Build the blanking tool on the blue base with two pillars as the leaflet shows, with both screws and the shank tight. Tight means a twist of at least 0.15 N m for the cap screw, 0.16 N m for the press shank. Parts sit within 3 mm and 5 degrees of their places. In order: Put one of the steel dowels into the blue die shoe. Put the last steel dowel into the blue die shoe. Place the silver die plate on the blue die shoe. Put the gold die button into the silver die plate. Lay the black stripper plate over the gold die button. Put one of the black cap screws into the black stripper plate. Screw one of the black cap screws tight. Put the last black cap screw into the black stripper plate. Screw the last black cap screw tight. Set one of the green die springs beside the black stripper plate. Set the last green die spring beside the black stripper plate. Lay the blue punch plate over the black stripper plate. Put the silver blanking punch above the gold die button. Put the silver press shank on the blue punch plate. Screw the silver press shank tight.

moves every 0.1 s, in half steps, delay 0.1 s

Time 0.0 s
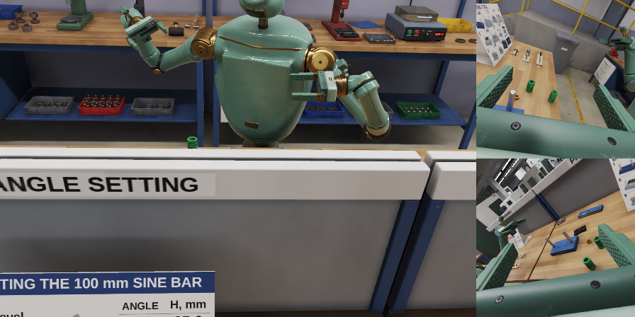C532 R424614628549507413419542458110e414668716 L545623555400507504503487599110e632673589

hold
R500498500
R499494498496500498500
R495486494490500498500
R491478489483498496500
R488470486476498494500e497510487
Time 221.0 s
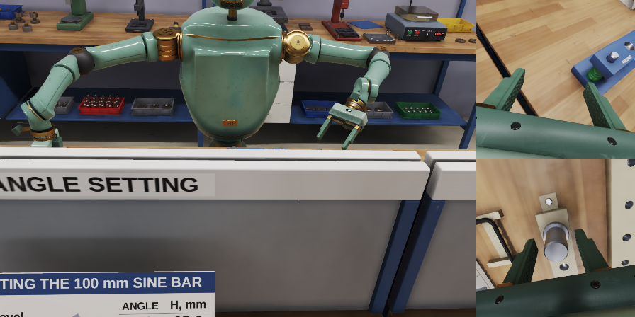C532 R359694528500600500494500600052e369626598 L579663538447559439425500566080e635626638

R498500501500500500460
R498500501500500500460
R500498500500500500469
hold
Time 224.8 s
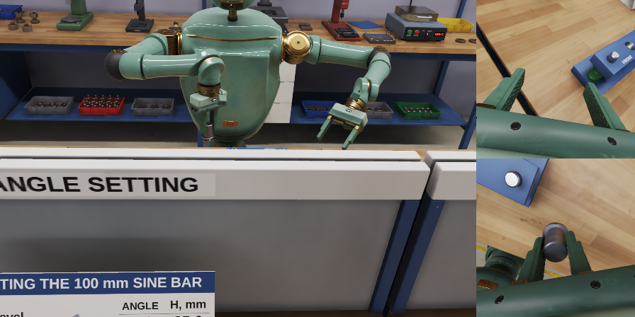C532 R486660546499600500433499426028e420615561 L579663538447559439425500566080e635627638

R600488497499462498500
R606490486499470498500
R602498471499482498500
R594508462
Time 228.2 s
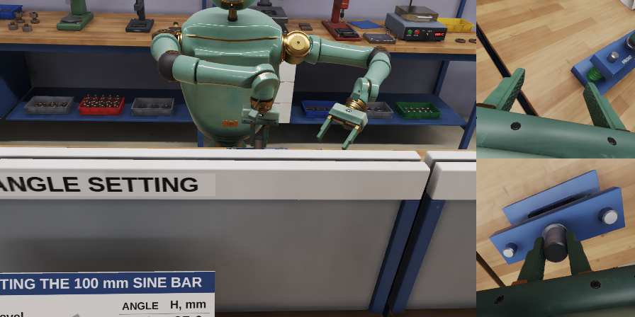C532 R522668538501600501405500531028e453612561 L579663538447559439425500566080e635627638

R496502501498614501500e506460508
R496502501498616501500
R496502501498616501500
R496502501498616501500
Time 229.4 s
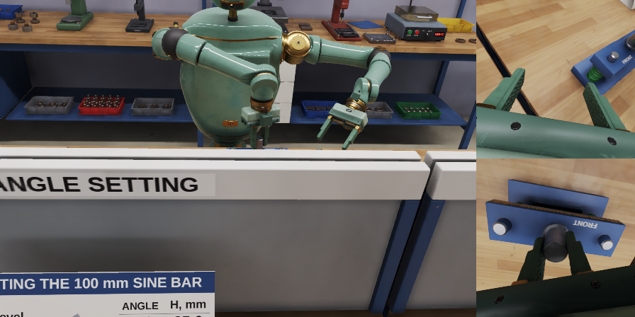C532 R522668538501600501597499523028e456597565 L579663538447559439425500566080e635626638

R496500501497614503500e500502500
R494500500498616501500e501496502
R494500500498616501500e507488505
R496500501497608503500
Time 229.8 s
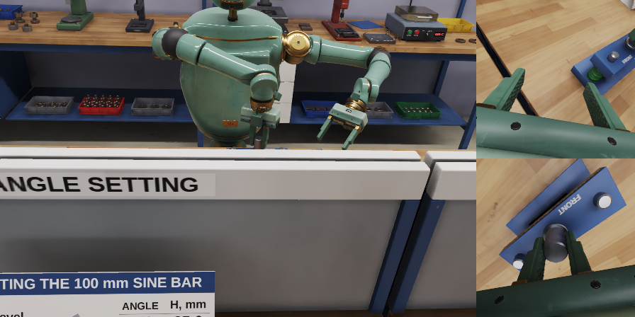C532 R522668538501600501581500441028e457596566 L579663538446559439425500566080e635626638

R494500500497568503500
hold
R494500500500504503500
hold
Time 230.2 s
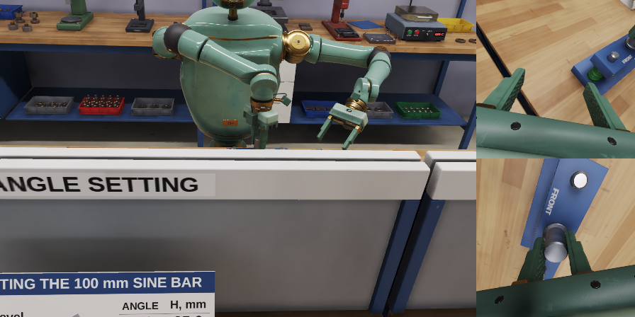C532 R522668538501600501560500420028e458594567 L579663538446559439425500566080e635626638

hold
R498498501500500500500
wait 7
R498498501500500500510
hold
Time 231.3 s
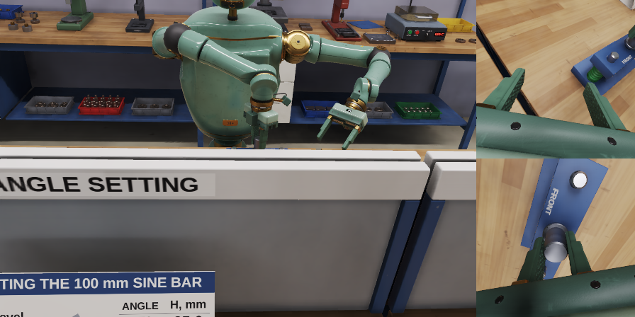C532 R522668538501600501559500420038e458594567 L579663538447559439425500566080e635626638

hold
R498500501498468501500
R498502501500420503500
R498502501500390503500
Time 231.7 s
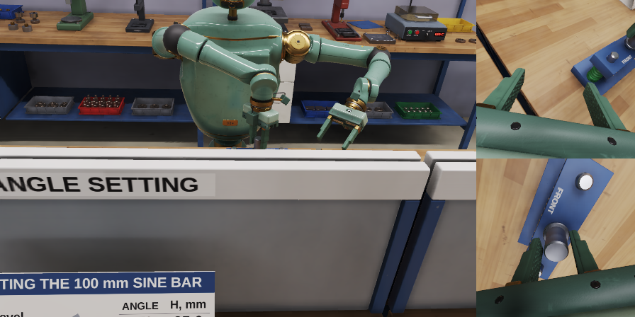C532 R522668538500600501579500439038e457596566 L579663538447559439425500566080e635626638

R500502500501380502500
R500500500501380502500
R500500503501380502500
R500500503500382500500
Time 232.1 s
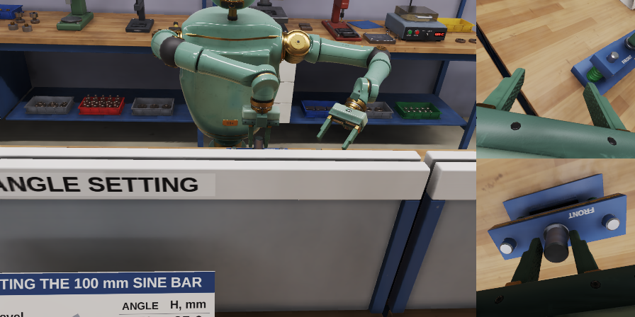C532 R522668538500600500597500524038e454605563 L579663538447559439425500566080e635626638

R500500500501380502500
R500500500501380502500
R501500502501382502500
R501498502501382502500
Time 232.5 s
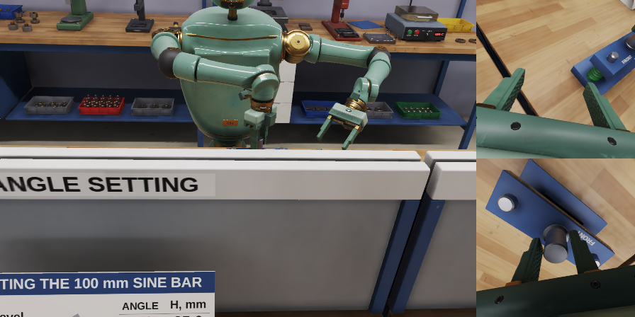C532 R522669538500600501542500591038e453613561 L579663538447559439425500566080e635626638

R501498502501382502500
R500500503501380502500
R498500501500382500500
R501500502500382500500
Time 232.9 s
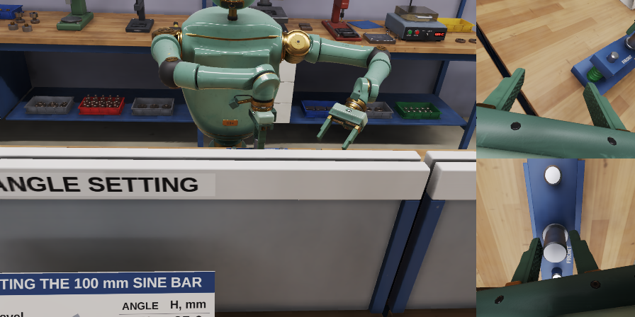C532 R522668538500600501455499589038e454621561 L579663538447559439425500566080e635626638

R500500500500382500500
R501498502500382503500
R500498500500382503500
R500498500501382502500
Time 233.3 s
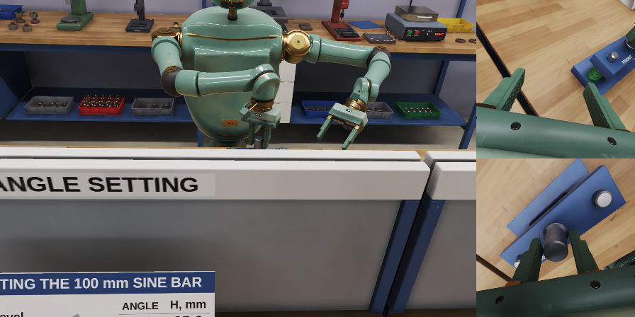C532 R522668538500600501402500521038e455627562 L579663538447559439425500566080e635626638

R500500503500382500500
R500500503500382500500
R500500500498380501500e507520505
R500500500500382503500e505508503
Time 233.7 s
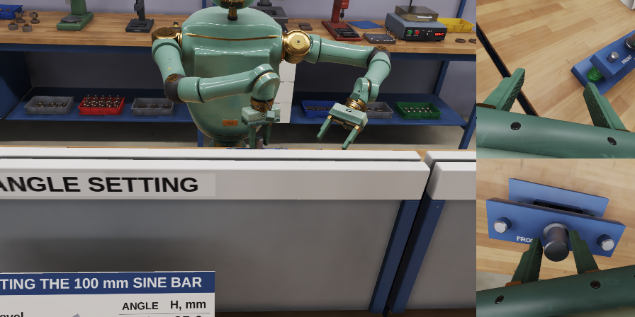C532 R522668538500600500422500437038e457633563 L579663538447559439425500566080e635626638

R500500503501380502500e501502502
R498498501501380502500
R500498500501382502500
R501498502500412500500
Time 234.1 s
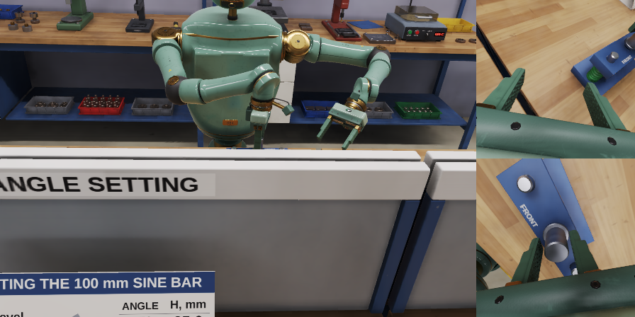C532 R522668538500600501501501400038e459636564 L579663538447559439425500566080e635626638

R500500500500458500500
hold
hold
R500498503500502500463
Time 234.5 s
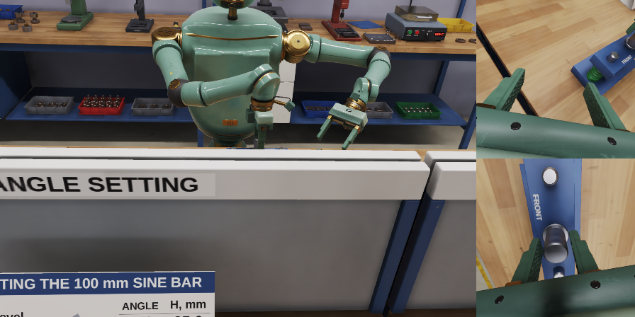C532 R522669538500600501519501402038e459637564 L579663538447559439425500566080e635626638

hold
hold
hold
hold
R498500501499530498500
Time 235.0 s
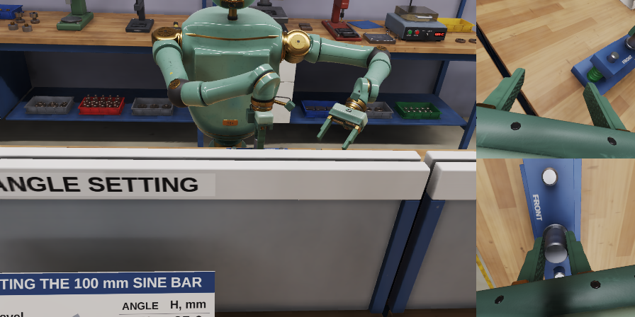C532 R522669538500600501519501402028e459637564 L579663538447559439425500566080e635626638

R498500501499576498500
R498500501499606498500
R498500501499616498500
R498500501499618498500
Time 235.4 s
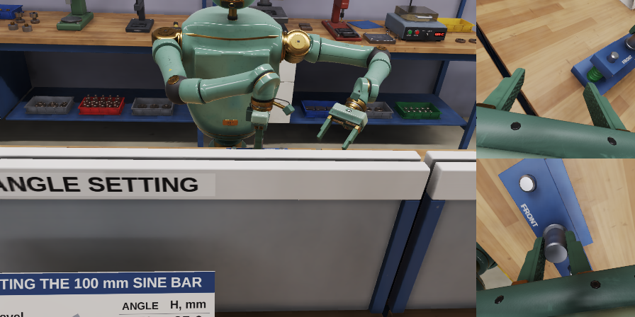C532 R522668538500600501462501407028e457631563 L579663538447559439425500566080e635626638

R500500503499616498500
R500500503497616500500
R500500503497618500500
R498500504499616498500
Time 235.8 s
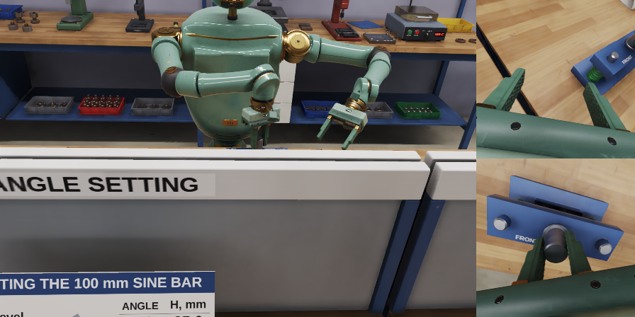C532 R522668538500600501405501469028e454624561 L579663538447559439425500566080e635626638

R500500503497616500500
R500500503498616501500
R500500503498614501500
R500500503498618501500
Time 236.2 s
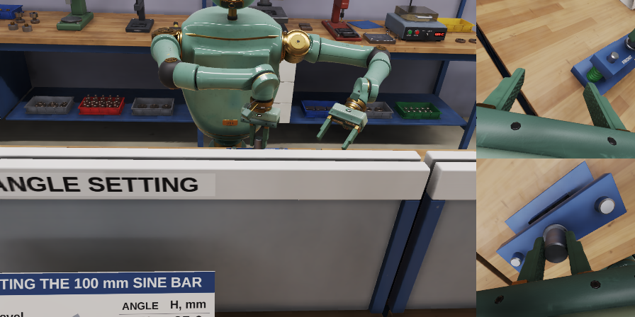C532 R522668538501600501414500552028e453617561 L579663538447559439425500566080e635626638

R500500503497616500500
R500500503497614500500
R500500503498614501500
R501500502498612501500
